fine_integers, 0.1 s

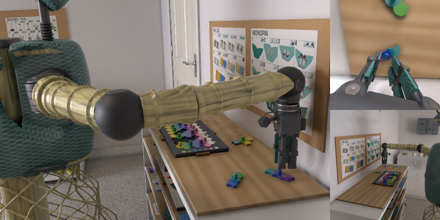R 780 -548 65, 0 0 -100, 20 98 0, 30. Base. Camera 329 -1420 479, 12 96 -26, 99 -13 -5
78001,-54816,6468,-3081,-31216,-19,3004,0,0,0

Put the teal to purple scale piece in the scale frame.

78015,-54791,5993,-3082,-31217,-21,3004,4,0,3
